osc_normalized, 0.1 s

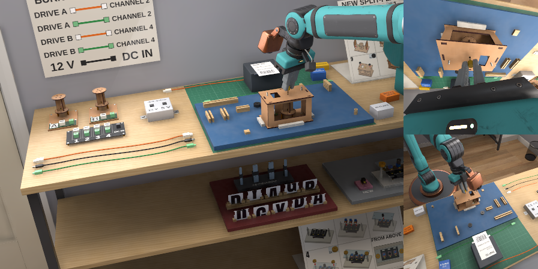R 506 394 138, 24 20 -95, -64 76 0, 12. Camera -995 382 808, 86 17 -48, 15 -99 -8

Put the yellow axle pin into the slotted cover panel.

[-0.001, -0.001, -0.011, 0.000, 0.000, 0.000, 1.00]
